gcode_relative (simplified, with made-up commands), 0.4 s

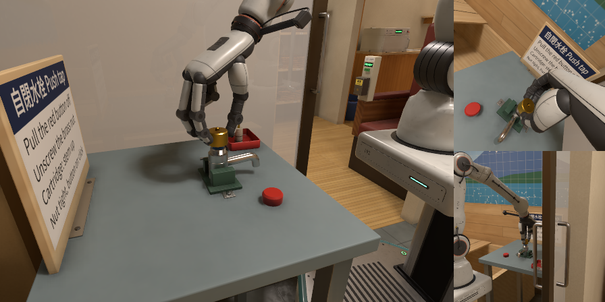R 588 -8 114, 0 0 -100, 95 32 0, 35, tips 22 40 176, 34 96 178, 8 96 177, -14 61 79, -31 59 72. Base. Camera 671 504 297, -18 -90 -40, -98 20 -1

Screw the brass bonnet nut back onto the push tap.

G91 G1 X-0.4 Y-0.6 Z-12.5 A0.0 B0.1 C-3.0 S19.6
